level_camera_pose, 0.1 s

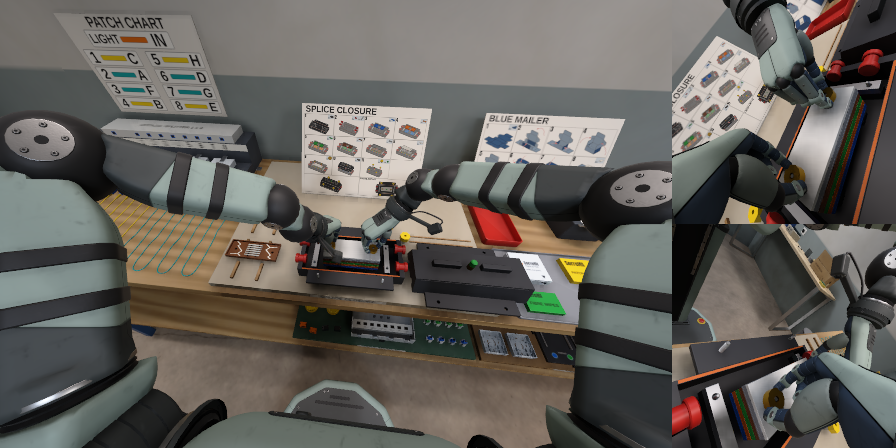R 98 486 340, 0 100 0, -95 0 -30, 8, tips 10 24 104, 16 54 106, 5 37 58, -8 34 51. L -13 483 349, 0 100 1, -48 1 -87, 9, tips 14 -25 105, 12 -56 105, 5 -37 61, -8 -33 55. Base. Head 6 49. Camera 582, 0 75 66, 100 0 0
R525621335500600500405500470008t500500500i500500500m500500500r500500500 L497621337500600501452501413009t500500500i500500500m500500500r500500500 B500500500 E500500

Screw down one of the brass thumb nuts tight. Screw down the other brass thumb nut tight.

R525621335500600499401500484000t505519494i501479492m500500498 L497621338500600501427500431000t500480492i503519493m500500497r500500498
